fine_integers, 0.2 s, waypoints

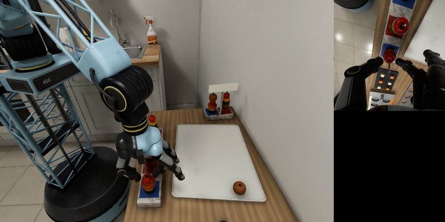R 723 -246 113, 0 0 -100, 84 54 0, 32, tips 0 -29 176, 30 97 175, 0 27 178, -30 97 176. Camera 922 -511 546, -33 76 -56, 93 35 -7
72281,-24575,11252,-15099,-27502,24,3240,0,-2875,17585,3034,9724,17515,0,2695,17833,-3034,9672,17563

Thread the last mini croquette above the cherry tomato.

72491,-24483,15734,-15218,-27434,23,5213,0,-3975,17585,3034,11424,16515,0,3795,17833,-3034,11572,16463
